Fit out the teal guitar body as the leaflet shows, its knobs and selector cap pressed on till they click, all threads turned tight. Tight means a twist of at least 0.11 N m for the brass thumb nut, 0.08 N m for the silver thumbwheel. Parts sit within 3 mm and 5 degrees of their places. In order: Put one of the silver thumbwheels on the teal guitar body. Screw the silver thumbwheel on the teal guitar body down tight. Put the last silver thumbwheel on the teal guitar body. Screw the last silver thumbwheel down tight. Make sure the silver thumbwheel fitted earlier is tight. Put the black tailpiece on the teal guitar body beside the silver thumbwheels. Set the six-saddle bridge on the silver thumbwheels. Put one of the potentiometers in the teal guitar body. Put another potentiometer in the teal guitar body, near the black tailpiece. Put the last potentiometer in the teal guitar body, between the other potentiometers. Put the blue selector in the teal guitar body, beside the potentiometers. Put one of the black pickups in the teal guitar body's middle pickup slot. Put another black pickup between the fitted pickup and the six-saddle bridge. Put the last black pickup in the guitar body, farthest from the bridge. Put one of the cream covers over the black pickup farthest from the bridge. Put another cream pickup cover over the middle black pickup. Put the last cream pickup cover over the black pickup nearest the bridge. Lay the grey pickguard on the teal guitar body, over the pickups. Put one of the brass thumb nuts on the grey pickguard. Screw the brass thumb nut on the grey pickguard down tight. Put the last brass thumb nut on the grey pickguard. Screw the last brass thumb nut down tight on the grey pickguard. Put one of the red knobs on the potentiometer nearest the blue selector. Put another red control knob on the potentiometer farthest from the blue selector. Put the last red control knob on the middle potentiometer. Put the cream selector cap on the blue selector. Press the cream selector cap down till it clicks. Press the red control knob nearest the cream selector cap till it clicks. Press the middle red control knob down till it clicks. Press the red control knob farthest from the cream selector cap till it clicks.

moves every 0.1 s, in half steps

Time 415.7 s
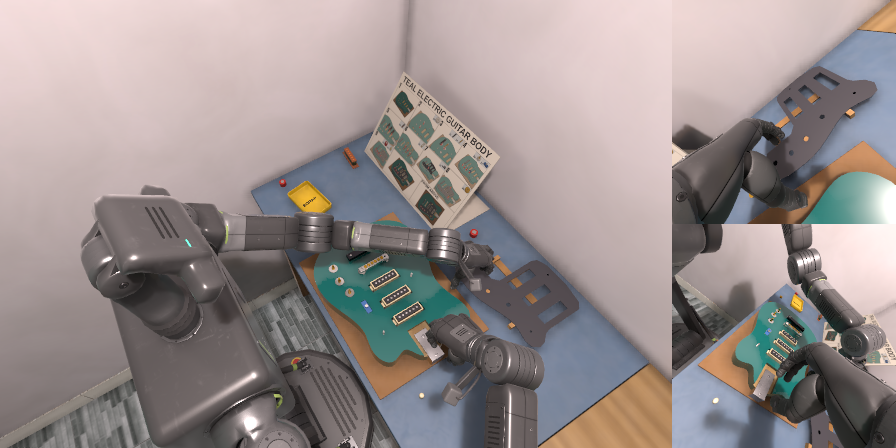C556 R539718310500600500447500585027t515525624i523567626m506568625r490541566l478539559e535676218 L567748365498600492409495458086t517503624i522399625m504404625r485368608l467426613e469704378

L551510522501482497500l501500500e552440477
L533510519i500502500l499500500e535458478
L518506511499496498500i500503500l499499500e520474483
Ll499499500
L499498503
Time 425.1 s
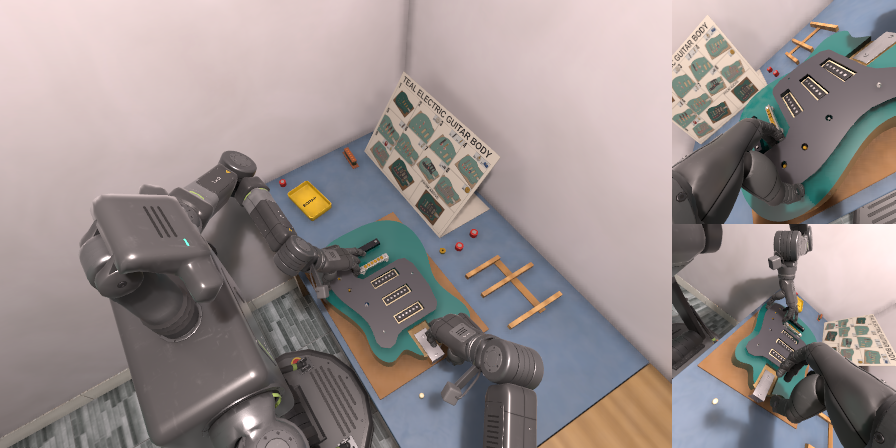C556 R539718311500600500447500585027t515525624i523567626m506568625r490541566l478539559e535676218 L483749367496600497413495452063t518492625i522413626m504416626r484364606l471437609e417698421

L498504501
hold
hold
hold
L500496500
L500492500
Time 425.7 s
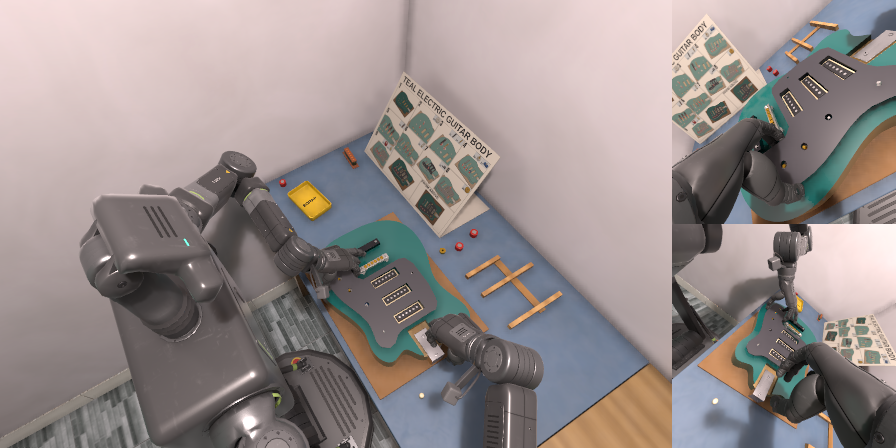C556 R539718311500600500447500585027t515525624i523567626m506568625r490541566l478539559e535676218 L483749367496600497413495452062t518492625i522413626m504417626r484364606l471437609e416699421

L500488500
L498484501
L498480501
L498478501
L500480500
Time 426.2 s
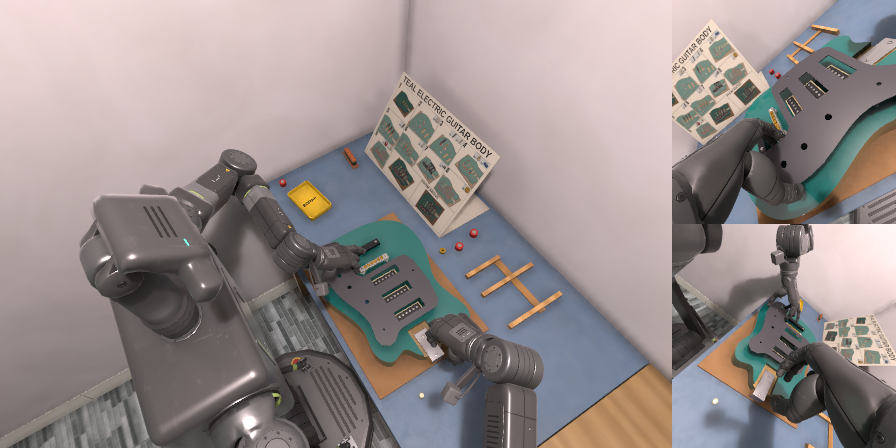C556 R539718311500600500447500585027t515525624i523567626m506568625r490541566l478539559e535676218 L483745367496600497413495451062t518492625i522413626m504417626r484364606l471437609e417697422

L500482500
L497484499
L498486501e505490503
hold
hold
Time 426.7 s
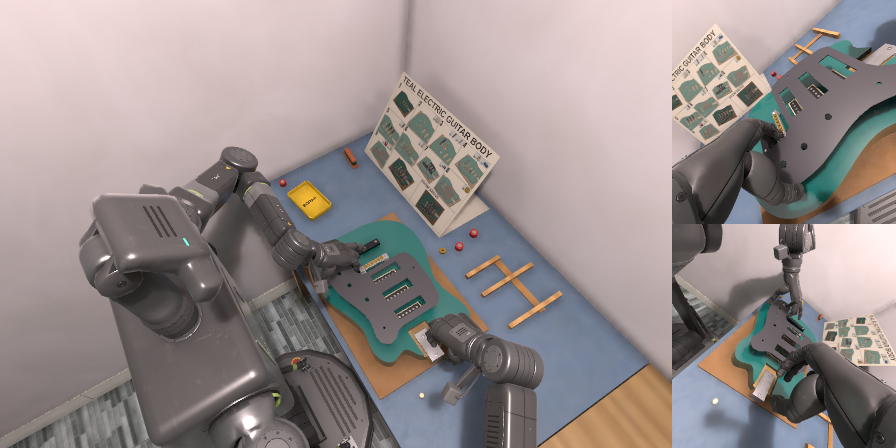C556 R539718311500600500447500585027t515525624i523567626m506568625r490541566l478539559e535676218 L483742367496600497413495451062t518492625i522413626m504417626r484364606l471437609e418696422

hold
hold
L497498499501500502500
L497500499499500504500
L499500498499500504500
L499500498499500504500
